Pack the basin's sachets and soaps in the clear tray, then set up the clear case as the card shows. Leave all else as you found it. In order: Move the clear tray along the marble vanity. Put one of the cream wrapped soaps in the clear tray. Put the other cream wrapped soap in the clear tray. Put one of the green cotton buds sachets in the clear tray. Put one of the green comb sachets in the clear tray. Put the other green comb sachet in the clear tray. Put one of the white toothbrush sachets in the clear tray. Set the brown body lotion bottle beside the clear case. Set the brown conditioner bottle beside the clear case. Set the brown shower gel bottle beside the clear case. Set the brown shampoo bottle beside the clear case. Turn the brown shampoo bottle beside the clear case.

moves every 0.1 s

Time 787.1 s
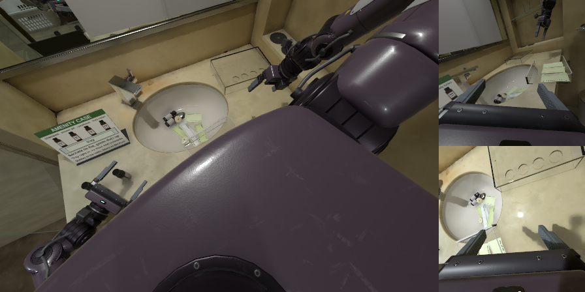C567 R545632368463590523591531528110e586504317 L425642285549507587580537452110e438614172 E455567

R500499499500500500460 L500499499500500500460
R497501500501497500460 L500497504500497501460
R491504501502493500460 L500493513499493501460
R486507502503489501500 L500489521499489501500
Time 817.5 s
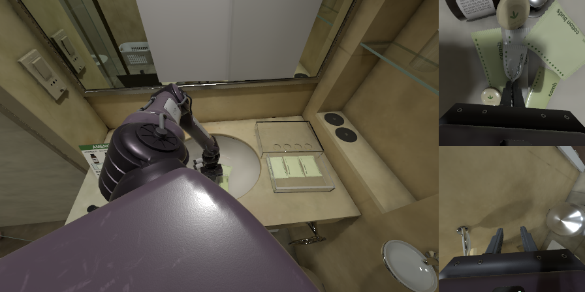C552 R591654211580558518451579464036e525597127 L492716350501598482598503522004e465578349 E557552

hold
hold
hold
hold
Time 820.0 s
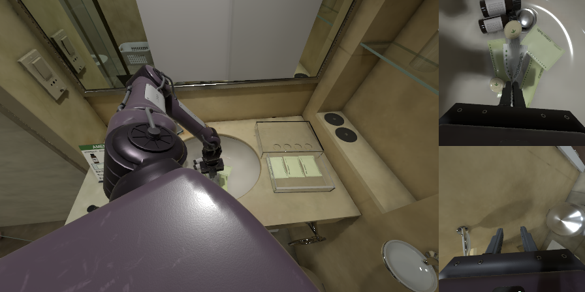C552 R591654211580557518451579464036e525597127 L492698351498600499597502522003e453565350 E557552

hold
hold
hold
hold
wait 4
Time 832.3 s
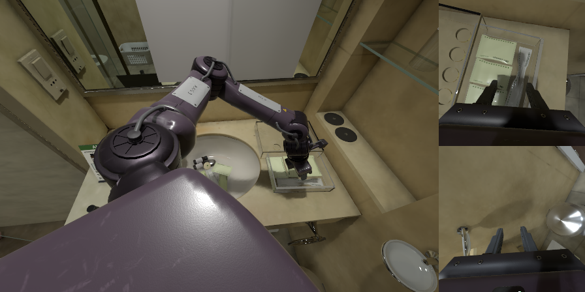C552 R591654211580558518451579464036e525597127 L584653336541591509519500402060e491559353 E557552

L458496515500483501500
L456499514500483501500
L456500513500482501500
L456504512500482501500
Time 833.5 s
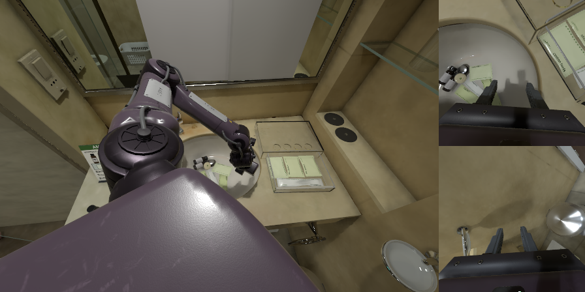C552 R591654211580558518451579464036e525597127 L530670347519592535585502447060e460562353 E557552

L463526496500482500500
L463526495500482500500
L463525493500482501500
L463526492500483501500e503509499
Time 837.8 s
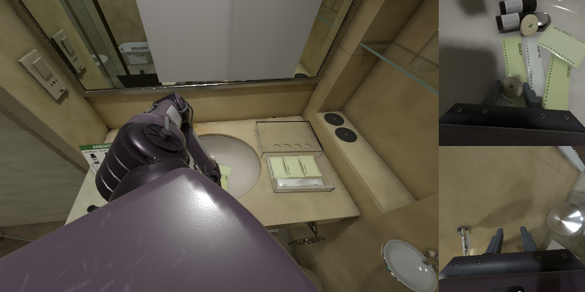C552 R591654211580558518451579464036e525597127 L484712342484591537597508521046e465583347 E557552

L515471513501503499500
L521468517502504500500
L528467521502505500500
L532467524502505499500
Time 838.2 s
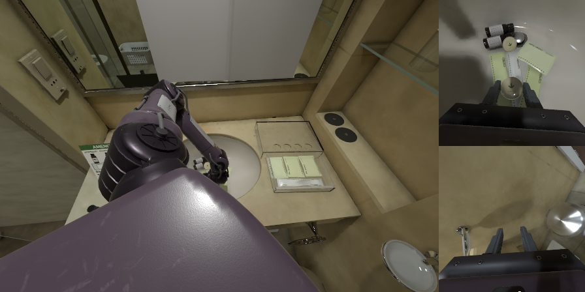C552 R591654211580557518451579464036e525597127 L493700349487591540599507516046e461575350 E557552

L533467524503506499500
L533467523503506499500
L534466522503506499500e505487505
L534466521503506499500
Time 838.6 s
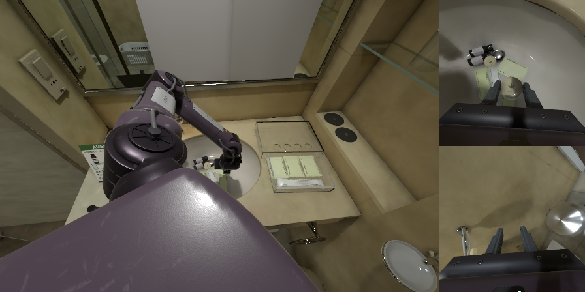C552 R591654211580557518451579464036e525597127 L510683361493589545600505505046e462569352 E557552

L535466519503505499500
L535466518502505499500
L536465517502506499500
L537465514503506499500
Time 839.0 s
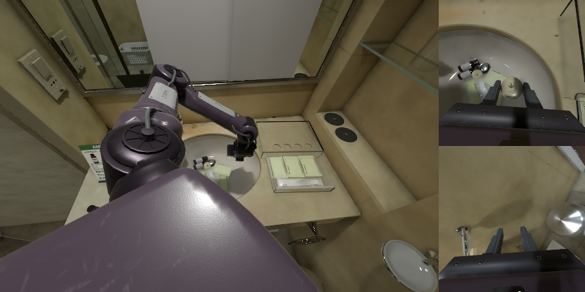C552 R591654211580557518451579464036e525597127 L526668369499588548600503497046e465565353 E557552

L538464512503506499500
L538465510503506499500
L540470507503506499500e525493502
L542475505503506499500
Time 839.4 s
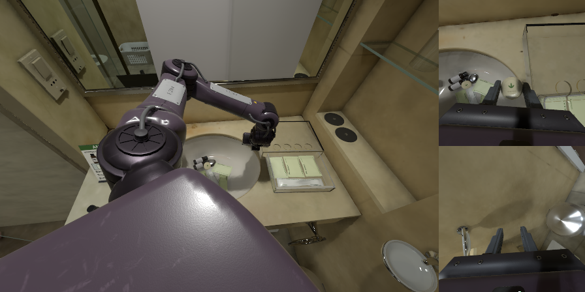C552 R591654211580557518451579464036e525597127 L544654374505586552599502487046e473562354 E557552

L546481502503506499500
L549488498502506499500
L551494494502506499500
L551497491503506498500
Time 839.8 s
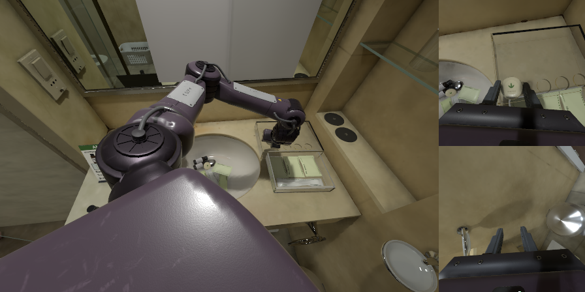C552 R591654211580558518451579464036e525597127 L565650373511584553598501478046e489563353 E557552

L550499488503506498500
L549500485503506499500
L549502482503506499500e543502482
L548505481502506498500e540505479
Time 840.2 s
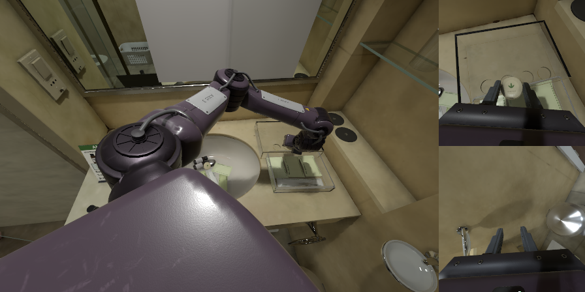C552 R590654211580558518451579464036e524597127 L588651366517581556595501470046e507565346 E557552

L546508481502506498500e536508477
L543512480502506498500
L536516482502505499500
L527521486502504499500
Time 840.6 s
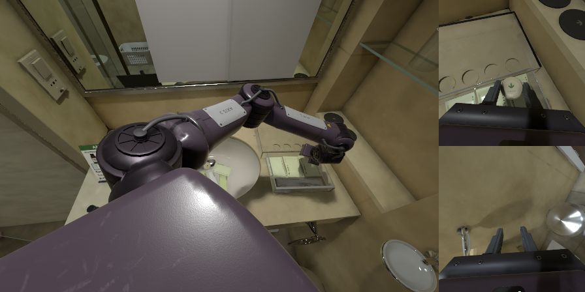C552 R590654211580558518451579464036e524597127 L606658359522580556593501462046e522569336 E557552

L517523491
L509523495501502499500
L502518499
L499513500500500499510
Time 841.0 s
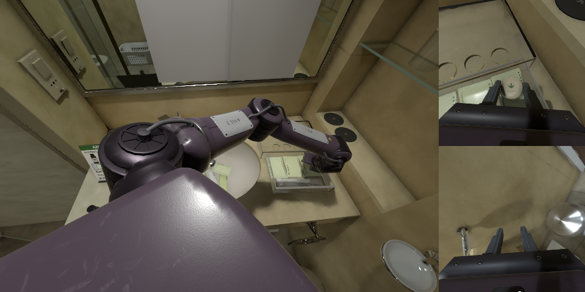C552 R590654211580558518451579464036e524597127 L610667357524578557592500460046e527575329 E557552

L498506500499500500509
L498502499
L499499500
hold
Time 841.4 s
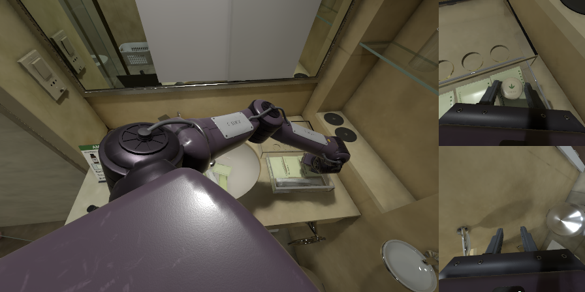C552 R590654211580558518451579464036e524597127 L610668357524579556592500460055e527576328 E557552

hold
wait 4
L498499500
hold
hold
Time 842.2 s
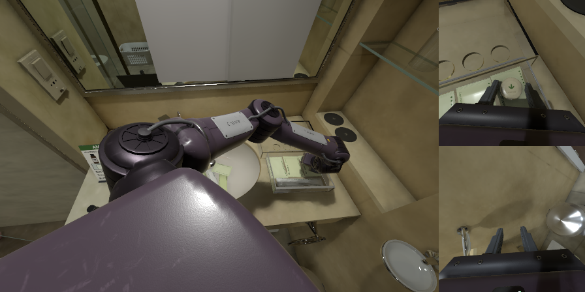C552 R590654211580558518451579464036e524597127 L610668357524579556592500460055e527576328 E557552

hold
L497486499
L495473499501499500505
L488468504
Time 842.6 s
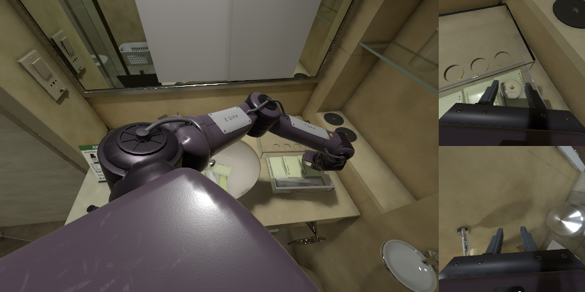C552 R590654211580558518451579464036e524597127 L609660357524578557592500461055e525573331 E557552

L480468511500498500500
L471473520501496500500
L463482526501495500500
L458489531501494500500
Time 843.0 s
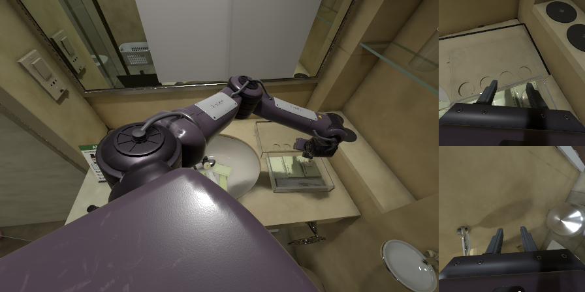C552 R590654211580558518451579464036e524597127 L597651364521578559594501465060e515567341 E557552

L455493532502494500500e469490520
L454497530502494500500
L453498529501494500500
L451499527501494501500
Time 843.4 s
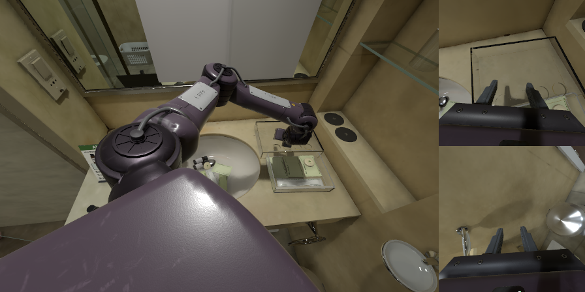C552 R590654211580558518451579464036e524597127 L577649378516576562597501474060e499563350 E557552

L450499525502494501500
L449499521502494500500
L448500517502494500500
L448504513501494500500
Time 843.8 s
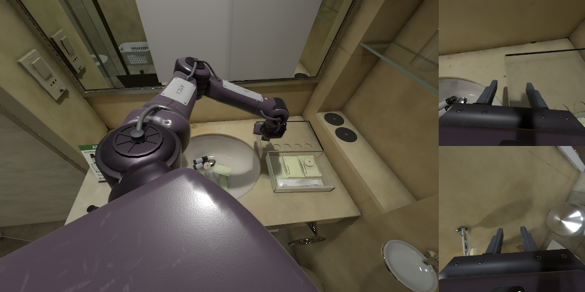C552 R591654211580558518451579464036e525597127 L552649388509575566599502484060e481561354 E557552

L449510508501494500500
L452518503502493501500
L456525500502493500500
L460531496502491500500e492508498
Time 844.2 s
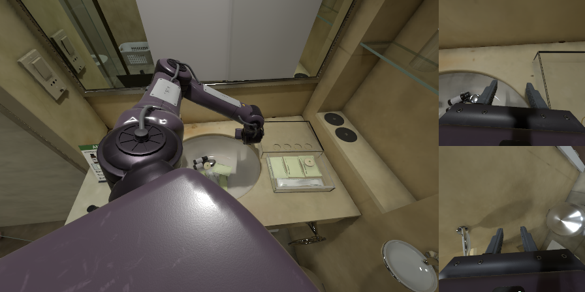C552 R591654211580558518451579464036e525597127 L531659390501573568600502495060e468562354 E557552

L462533494503489501500e504512498
L466534492504486501500e513519497
L468535491505484500500
L470536489505483500500
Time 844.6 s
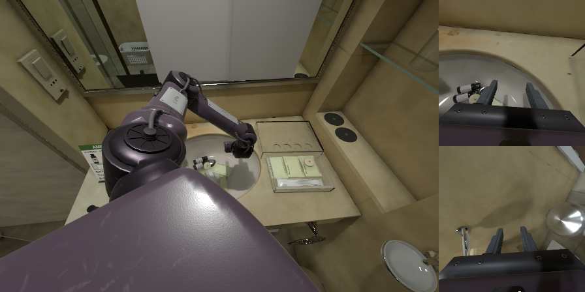C552 R591654211580558518451579464036e525597127 L516675387486569571598503518060e472570353 E557552

L471537488505482501500
L472536488505481501500
L472536487505481500500
L472536486505482500500
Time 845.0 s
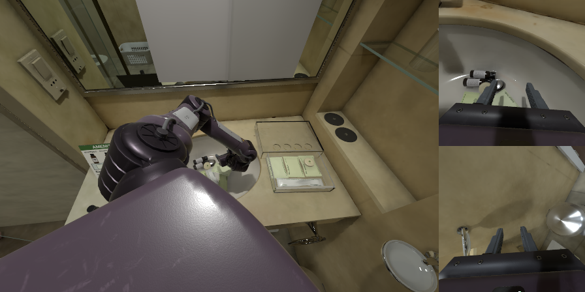C552 R591654211580558518451579464036e525597127 L504692382465563569589501545060e480586346 E557552

L472536486504482500500
L473535485504483500500
L475533485504484501500
L480528488504486501500
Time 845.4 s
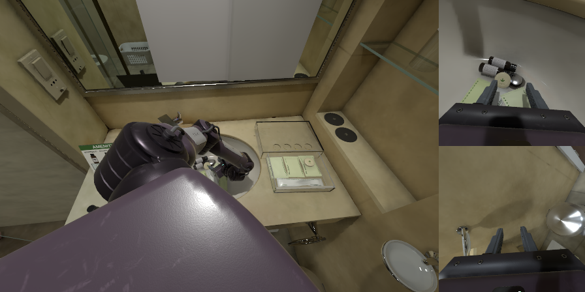C552 R591654211580558518451579464036e525597127 L492708376447558561575498566060e487600335 E557552

L484521491503489500500
L491511494
L497502498
L499499500500500500500
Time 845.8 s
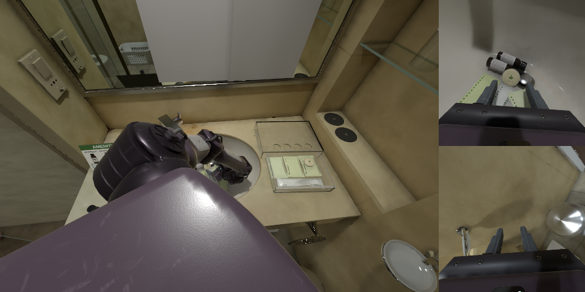C552 R591654211580558518451579464036e525597127 L489712374443557559570497572060e490605330 E557552

hold
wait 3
L500499500
L501499500
hold
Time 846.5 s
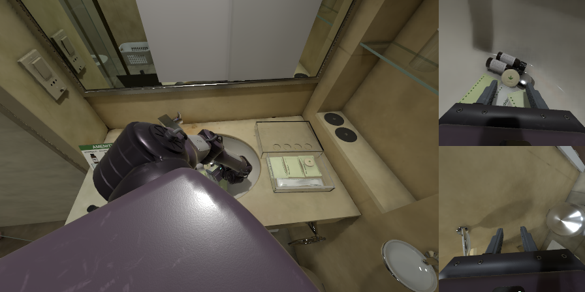C552 R591654211580558518451579464036e525597127 L489712374443557559570497572060e490605330 E557552

hold
hold
L493501504500500501500
L487504510500500502500
L486506511500500503500
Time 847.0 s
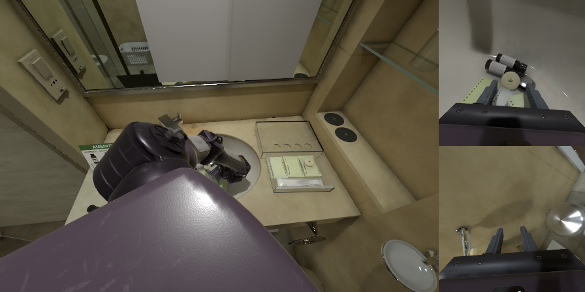C552 R591654211580558518451579464036e525597127 L487713376441556558570498572060e490606329 E557552

L487506510501500503500
L490506507500500502500
L493504505500500501500
L497502502
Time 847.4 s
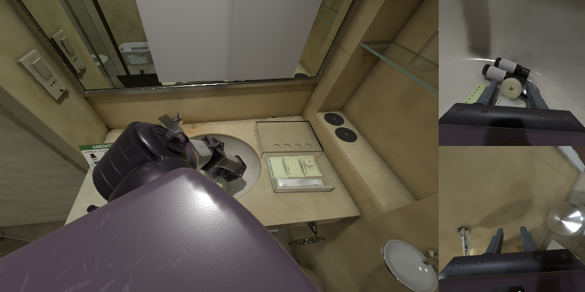C552 R591654211580558518451579464036e525597127 L482715380439554558570500572060e492609325 E557552

hold
hold
L499499499500500501479
hold
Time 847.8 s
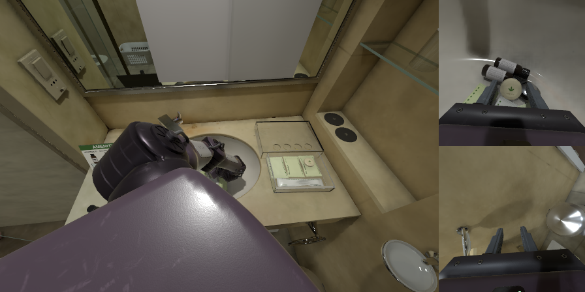C552 R591654211580558518451579464036e525597127 L482716380439554558570500572060e493609325 E557552

hold
hold
hold
hold
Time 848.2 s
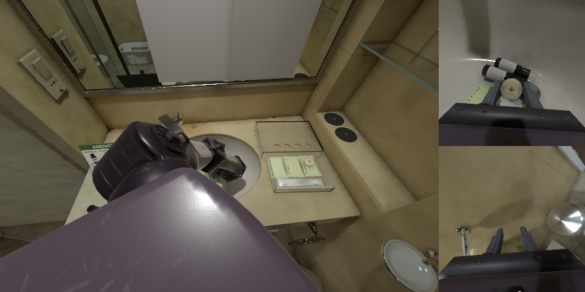C552 R591654211580558518451579464036e525597127 L482716380439553558570501572046e493609324 E557552

hold
hold
L505488500500501499500
L511476501499503499500e492481525
L517468505497505499500
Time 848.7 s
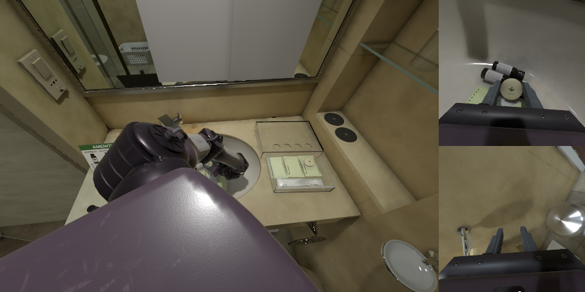C552 R591654211580558518451579464036e525597127 L485709381442555560572501569046e490605330 E557552

L522463508496507500500
L526459512495510500500
L530458514495511499500
L530458514495511499500
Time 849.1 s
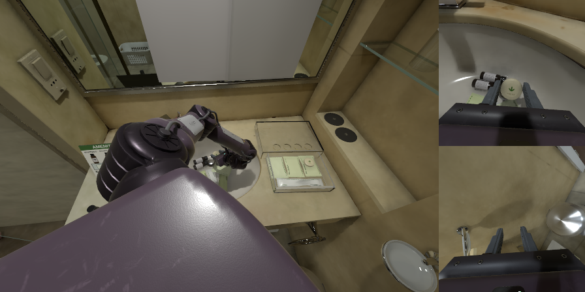C552 R591654211580557518451579464036e525597127 L498692386452561563582505557046e485591343 E557552

L531458514494512499500
L531458513494512499500
L531459510494512499500
L534460508494512499500
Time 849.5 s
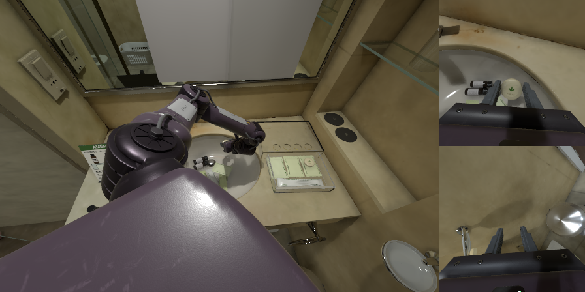C552 R591654211580557518451579464036e525597127 L512674392465568565591509540046e480579350 E557552

L536462507495511499500
L539465505495511498500
L541467502494512498500
L543469497494512499500e512485503
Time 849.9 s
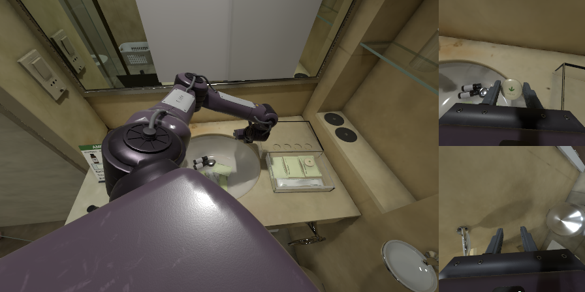C552 R591654211580557518451579464036e525597127 L530658394479574564597509522046e479571352 E557552

L544472494495512499500
L546477489495512499500
L546482484494511499500
L546489479494511498500
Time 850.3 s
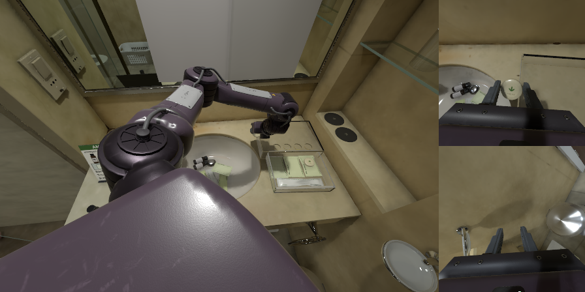C552 R591654211580558518451579464036e525597127 L550649388491580559600509504046e487566352 E557552

L547495476494512498500
L546498472494512498500
L545500469494512498500
L544502468495512498500
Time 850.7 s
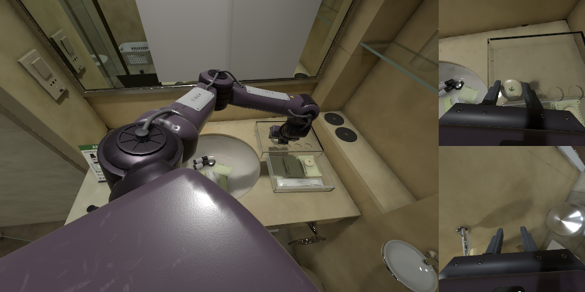C552 R591654211580558518451579464036e524597127 L571649376503585552599506484046e497567350 E557552

L542505467495512499500
L540510466494512499500
L538515467494511498500e525504487
L532519472495510498500
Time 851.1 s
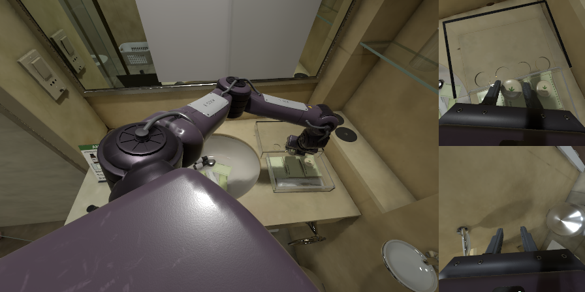C552 R590654211580558518451579464036e524596127 L589655362513589543594502467046e509569344 E557552

L525522478496508499500
L516524485497505499500
L508523491498503499500
L502518496
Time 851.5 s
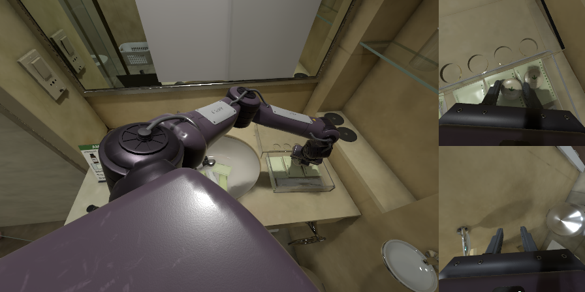C552 R590654211580558518451579464036e524597127 L595664356516591539592500461046e515573339 E557552

L499513499500501499510
L499506500500500500509
hold
L499500499500500500500
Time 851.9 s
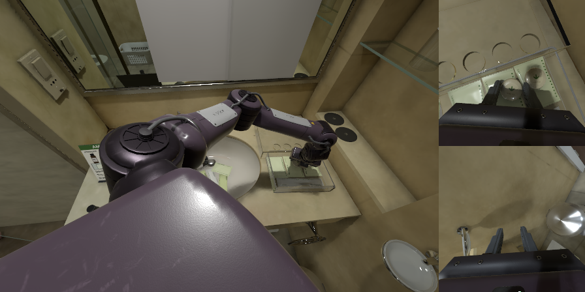C552 R590654211580558518451579464036e524597127 L596668356517591539592500460050e516575338 E557552

hold
hold
hold
hold
L498487499
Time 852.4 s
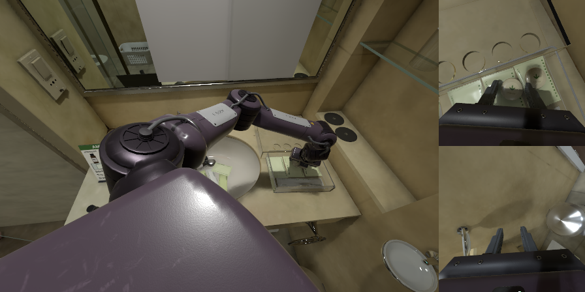C552 R590654211580558518451579464036e524597127 L595667356517591539592500460055e515575338 E557552

L497475500500499500483
L492468505500496499500
L486467511499493499500
L478472520499490500500
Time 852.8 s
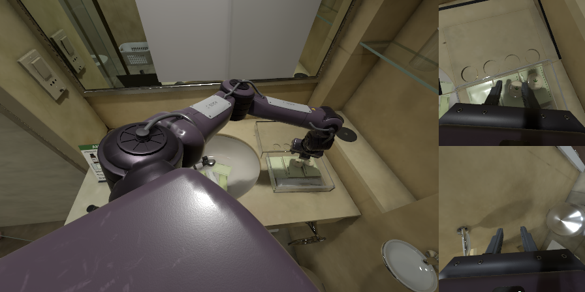C552 R590654211580558518451579464036e524597127 L591654360515591539594499467038e511570343 E557552

L472479528499486500500
L467487533499484500500
L464492535498483499500
L461496535498482499500
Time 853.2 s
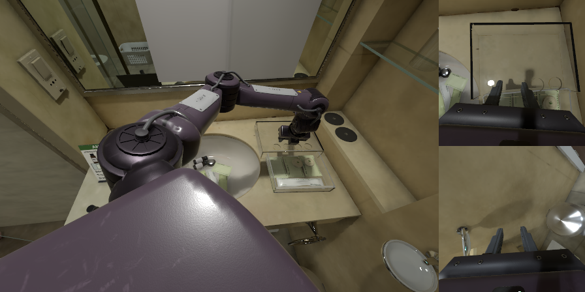C552 R590654211580558518451579464036e524596127 L576649374506592540600497492038e502567348 E557552

L459499534499482500500
L458500531499482500500
L456500528498482499500
L455502524498483499500
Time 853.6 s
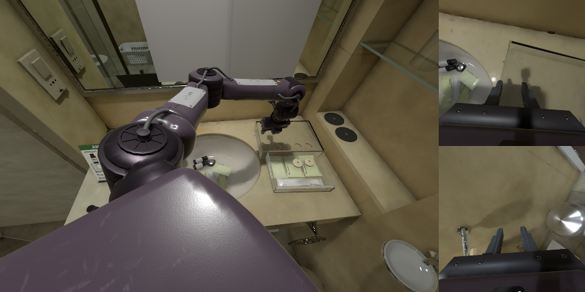C552 R591654211580558518451579464036e524596127 L557649388496593537598496520038e491567351 E557552

L454505518499483499500
L454512511499482500500e478500503
L456519505499482500500e480503501
L459526498499482499500e481507500
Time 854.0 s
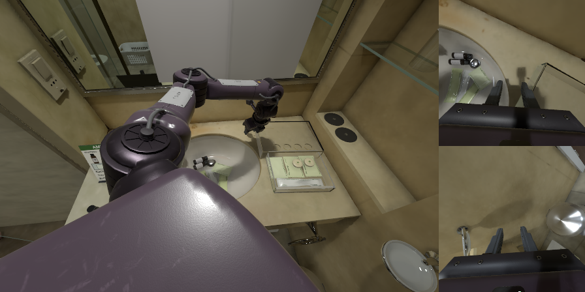C552 R591654211580558518451579464036e525597127 L538656393487593533589496546038e480568353 E557552

L461532492498483499500e483509499
L464535488498483499500
L467536486499482499500
L472539484499482500500
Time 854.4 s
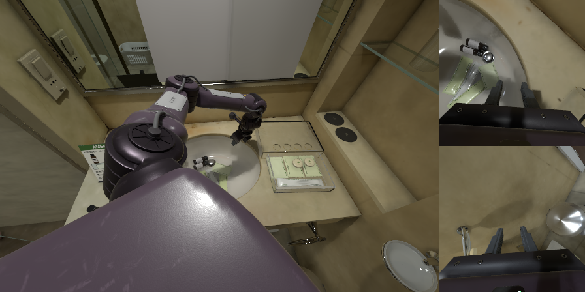C552 R591654211580558518451579464036e525597127 L524670388481594527575496566038e473572352 E557552

L475542484498483500500
L479544485498483499500
L482545487499483499500
L486545488499483499500
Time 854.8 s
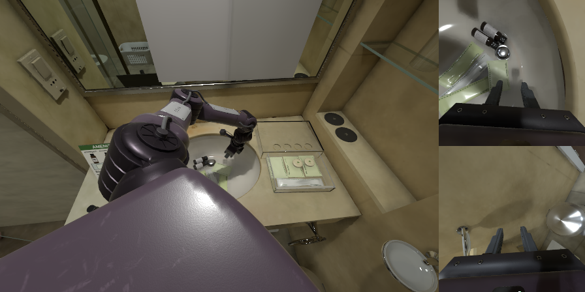C552 R591654211580558518451579463036e525597127 L513693382474595518552498586038e475581349 E557552

L488542489499484499500
L491535491499487499500
L493527494499490499500
L496515496500494499500
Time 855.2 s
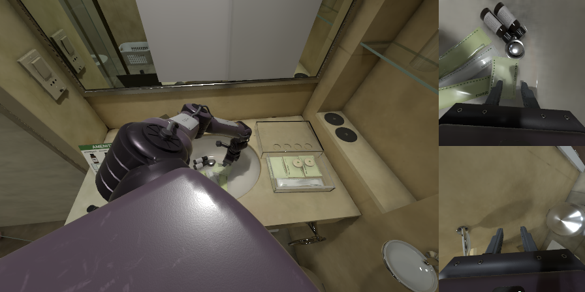C552 R591654211580558518451579464036e525597127 L509708379473596511535499594038e481590344 E557552

hold
hold
hold
hold
hold
